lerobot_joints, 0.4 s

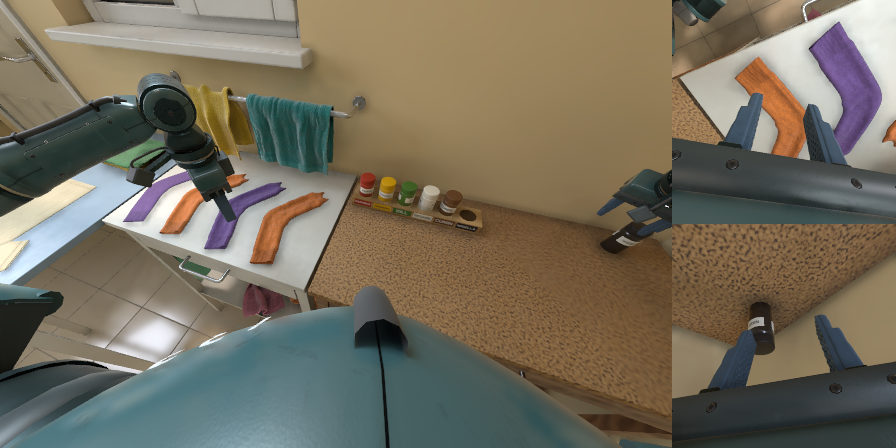R joints 84 74 -88 80 -110 70 -126, 515 -571 904, 30 -28 -91, 69 72 1, 62. L joints 70 64 -63 117 86 -102 5, 400 287 934, 1 0 -100, 71 70 0, 43. Torso joints 348. Base. Camera 106 11 1272, 64 9 -76, 14 -99 0
{"right_j1.pos": 84.3, "right_j2.pos": 74.5, "right_j3.pos": -88.2, "right_j4.pos": 80.2, "right_j5.pos": -110.2, "right_j6.pos": 70.4, "right_j7.pos": -126.2, "right_grip.pos": 56, "left_j1.pos": 70.5, "left_j2.pos": 64.3, "left_j3.pos": -63.1, "left_j4.pos": 116.7, "left_j5.pos": 86.5, "left_j6.pos": -101.5, "left_j7.pos": 4.8, "left_grip.pos": 39, "t1.pos": 348.4, "forward.pos": 0.0, "left.pos": 0.0, "turn_left.pos": 0.0}

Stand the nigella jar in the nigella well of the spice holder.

{"right_j1.pos": 82.5, "right_j2.pos": 73.1, "right_j3.pos": -86.6, "right_j4.pos": 65.5, "right_j5.pos": -104.0, "right_j6.pos": 65.1, "right_j7.pos": -143.9, "right_grip.pos": 56, "left_j1.pos": 70.5, "left_j2.pos": 64.3, "left_j3.pos": -63.1, "left_j4.pos": 116.7, "left_j5.pos": 86.5, "left_j6.pos": -101.5, "left_j7.pos": 4.8, "left_grip.pos": 39, "t1.pos": 348.4, "forward.pos": -0.1, "left.pos": -0.1, "turn_left.pos": 0.0}
